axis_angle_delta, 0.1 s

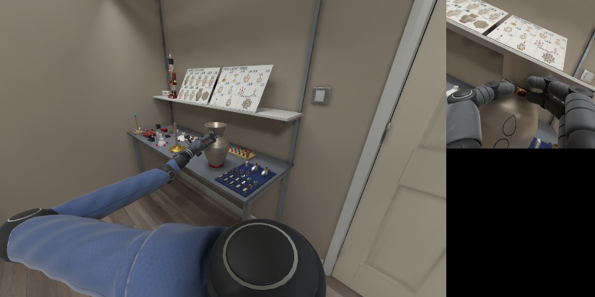R 452 -989 971, -27 -92 28, -85 37 38, 21, tips 0 -23 158, 15 21 160, -15 21 160. Base. Head -72 22. Camera 84 -93 1285, 28 -88 -38, -95 -31 0

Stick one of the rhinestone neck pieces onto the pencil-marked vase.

position: -0.3 0.1 -0.1; rotation: 0.35 -0.15 0.93 2.2; gripper: 2.1; thumb: 0.0 0.0 0.1; index: 0.0 -0.1 -0.1; middle: 0.0 -0.1 0.0
base: 0.0 0.0 0.0
head: 0.1 0.0
